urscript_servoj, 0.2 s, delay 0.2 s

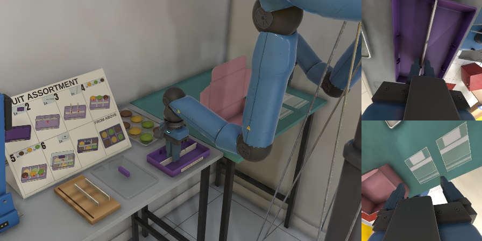R joints 3 21 92 0 -112 -3, 578 -239 127, 0 0 -100, 0 -100 0, 94. L joints 18 -3 104 0 -100 -89, 425 318 25, 0 0 -100, -94 -33 0, 16. Torso joints 728. Base. Camera -625 843 849, 77 -40 -50, -45 -89 3
servoj([0.0497, 0.3750, 1.6065, 0.0009, -1.9603, -0.0494]) # right
rq_move(0) # right
servoj([0.3095, -0.0502, 1.8218, 0.0068, -1.7521, -1.5447]) # left
rq_move(211) # left
set_torso([0.728])
set_base([0.000, 0.000, 0.0000])

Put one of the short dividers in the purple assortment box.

servoj([0.3211, -0.0435, 1.8790, 0.0065, -1.8171, -1.5342]) # left
set_base([0.000, 0.000, -0.0001])
